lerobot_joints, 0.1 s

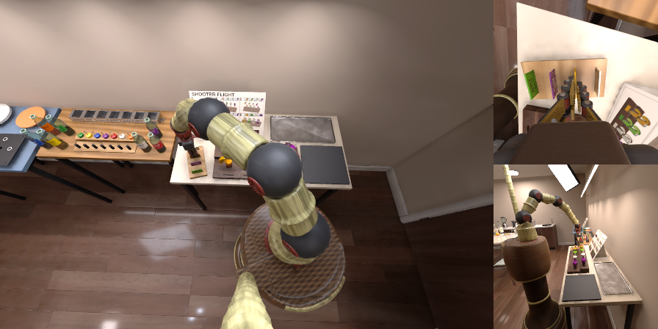R joints -22 39 50 52 0 39 -60, 650 247 60, 0 0 -100, 99 -14 0, 2. Torso joints 429. Camera 38 173 1039, 40 -17 -90, -37 -93 0
{"j1.pos": -21.6, "j2.pos": 39.2, "j3.pos": 49.7, "j4.pos": 51.9, "j5.pos": 0.2, "j6.pos": 38.7, "j7.pos": -60.5, "grip.pos": 1, "t1.pos": 428.8}

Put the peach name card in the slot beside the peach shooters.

{"j1.pos": -21.6, "j2.pos": 37.3, "j3.pos": 49.7, "j4.pos": 53.1, "j5.pos": 0.2, "j6.pos": 39.5, "j7.pos": -60.5, "grip.pos": 0, "t1.pos": 428.9}
